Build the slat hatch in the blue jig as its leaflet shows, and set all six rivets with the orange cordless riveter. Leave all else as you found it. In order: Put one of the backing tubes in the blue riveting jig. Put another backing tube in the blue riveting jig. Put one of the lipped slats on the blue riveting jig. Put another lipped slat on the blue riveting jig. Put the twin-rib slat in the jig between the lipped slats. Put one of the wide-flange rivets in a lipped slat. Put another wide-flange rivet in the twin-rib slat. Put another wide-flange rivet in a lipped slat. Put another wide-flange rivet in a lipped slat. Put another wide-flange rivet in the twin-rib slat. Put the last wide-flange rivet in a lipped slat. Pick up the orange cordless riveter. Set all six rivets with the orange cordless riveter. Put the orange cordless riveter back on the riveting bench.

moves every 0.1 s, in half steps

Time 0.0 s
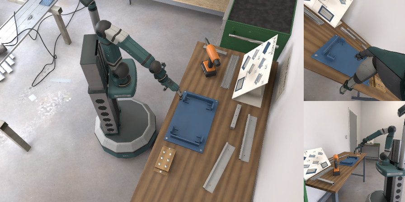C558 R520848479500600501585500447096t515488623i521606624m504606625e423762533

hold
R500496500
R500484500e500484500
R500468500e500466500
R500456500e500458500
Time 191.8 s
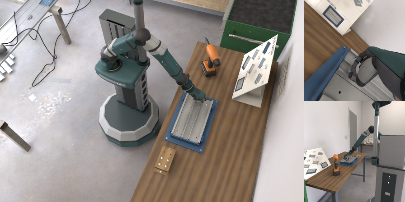C558 R565874480508600497592491461000t518537606i520551607m507544566e477760514

R500504500
R500502500
hold
hold
Rt500501499i500499499
Rt500501500i500499500
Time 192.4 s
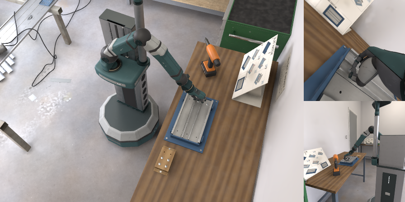C558 R565875480508600497592491461000t518537606i520551607m507544566e477760513

Rt500498500i500502500
Rt500495501i500504500
Rt500493501i499510500m500500502
Rm500500505
Rt500499500m500500506
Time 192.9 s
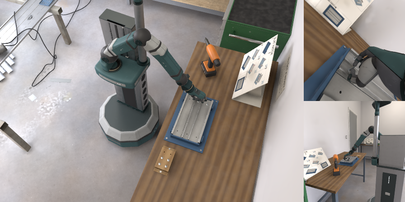C558 R565875480508600497592491461005t518531607i519559607m507544568e477760513

Rt500502499m500500505
R498488496t500502499i499500500m500500503
R494466489500502500500
R485462466500508500500m500500501
R470478433501514501500
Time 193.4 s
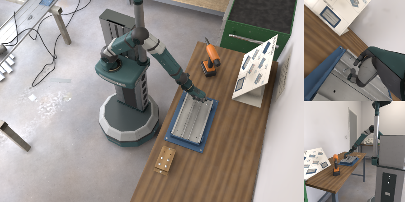C558 R563869477508600496591491458005t518533606i518561607m507544573e474758513

R459494412500518500500
R452500405500520500500
R448500404500520500500
R445500404500520500500
R446500405500518500500
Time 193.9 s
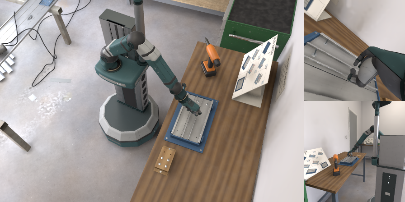C558 R551868452507600496581492443005t518533606i518561607m507544574e469758504

R448500404499518501500
R448500404499518501500
R448500404500518500500
R446500403500518500500
R445500404500518500500
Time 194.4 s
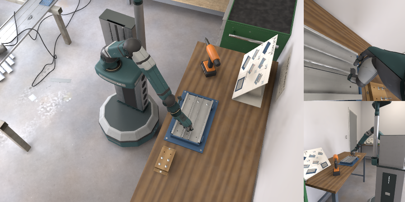C558 R537869426506600495570492429005t518533606i518561607m507544574e464761494

R445498404499518499500
R446498405499518499500
R448498404500516500500
R446500403499516501500
R445500404497516500500
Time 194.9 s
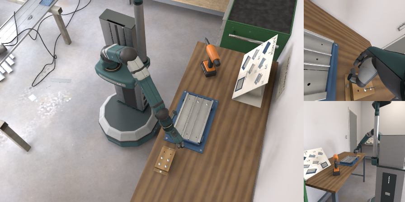C558 R523869401505600494558492419005t518533606i518561607m507544574e459767483

R443500408499516499500
R447510420500514500500
R456526439500510500500
R471536461497506500500
R485536483
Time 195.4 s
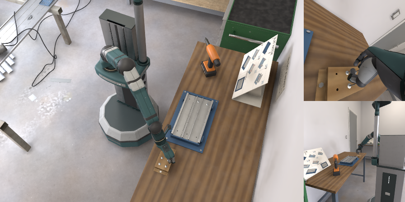C558 R512873382504600493548492413005t518533606i518561607m507544574e456776474

R496530496
R497522500500500500500
R497510500
hold
hold
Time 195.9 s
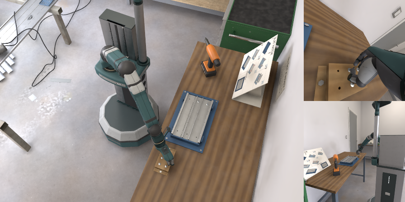C558 R511878381504600493548492413005t518533606i518561607m507544574e457778472

R500500500
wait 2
R500500500t500504500i501496500
R501500499
Rt500504500i501496500
Ri500496500
Ri500496501
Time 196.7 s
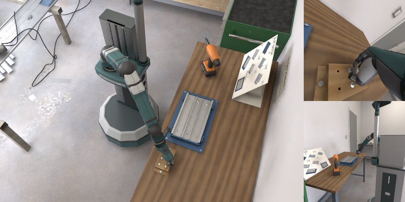C558 R511878381504600493548492413000t518537606i519556608m507544574e457779472

Rt500501500i500496500
Rt500502500i501495500
Rt500504500
Rt500495500i499508500
Rt500494499i498511499
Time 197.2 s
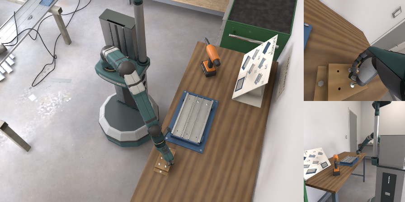C558 R511878381504600493548492413000t518537607i519556608m507544574e457779472

Rt500492500i498512499
Rt500497500i499504500
Ri500499500
Rt500501500
Rt500501500
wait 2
Rt500504500i501495500
hold
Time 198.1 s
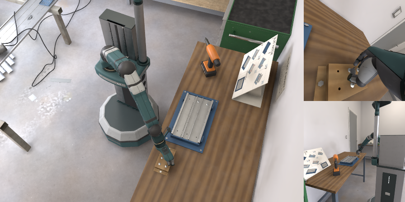C558 R511878381504600493548492413004t518533607i518561608m507544574e457779472

hold
Rt500502500i500495500
Rt500502500i500495500
Rt500497500
Rt500499499i500499499
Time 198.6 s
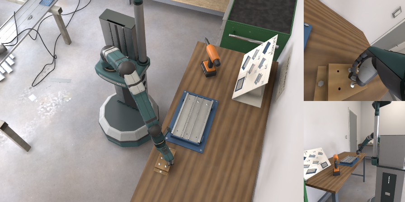C558 R511878381504600493548492413000t518537607i519553608m507544574e457779472

Rt500502498i500498498m500500498
Rm500500497
hold
Ri500499500m500500497
Rm500500497
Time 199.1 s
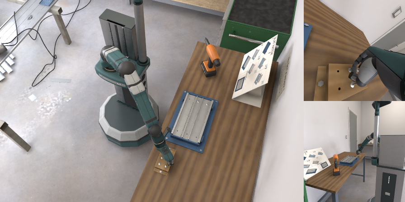C558 R511878381504600493548492413000t518537605i519552607m507544570e457779472

Rm500500497
R500492500i500498500m500500497
R499478501
R499460501t500502500i500498499
R500444500
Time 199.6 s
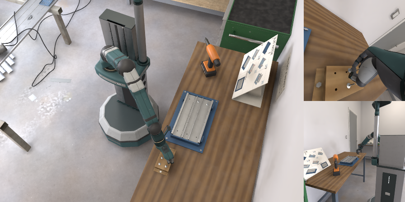C558 R511872381504600493548492413000t518537606i519552607m507544567e456776473

R510444518500498500500i500498499
R526458549500492500500
R536474575500488500500
R539488589500486500500t501503499
R538496594500486500500
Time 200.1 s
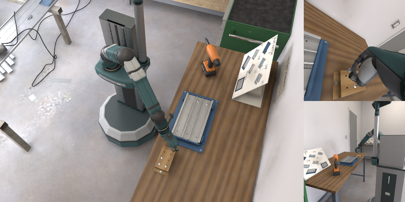C558 R519864398505600492556491418000t518538606i519552607m507544567e456765483

R538500596500486500500
R537500598501486501500
R537500598501484501500
R538500596500484500500
R540500598501484499500
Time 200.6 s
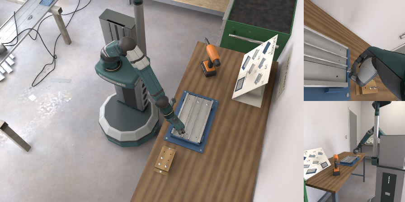C558 R528864424506600493567491427000t518538606i519552607m507544567e458756494

R538500599503484500500
R538500599501482501500
R538500599500482500500
R537500601501482499500
R538500599503482500500
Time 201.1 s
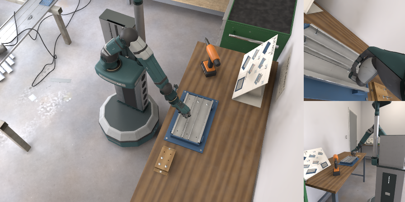C558 R538864451507600494579491439000t518538606i519552607m507544567e460751505

R538500599501480501500
R540500601500480500500
R538500599500480500500
R534500598500480500500
R531500595501482499500
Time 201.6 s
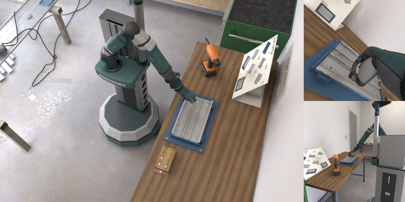C558 R547864477508600495589491455000t518538606i519552607m507544567e463749515

R524504577503486500500
R514512549501490501500t500502499i501497498
R508516527
R503514511
R502508504
